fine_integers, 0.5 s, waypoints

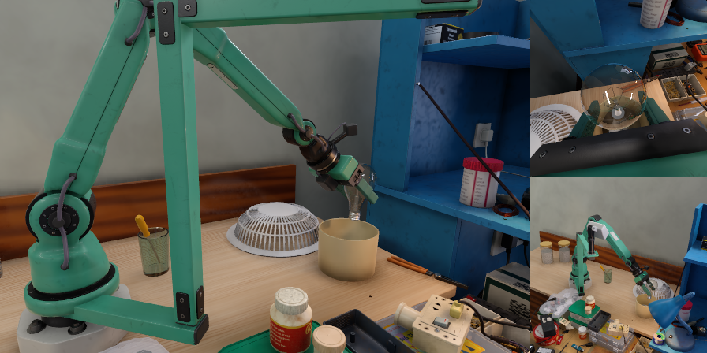R 363 -454 180, 46 -57 -68, -71 -70 11, 67. Camera -397 -440 396, 94 26 -23, 27 -96 0
36288,-45405,17983,23892,-9272,9638,6746

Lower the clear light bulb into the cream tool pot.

34707,-43961,11091,28761,-9275,2519,6480
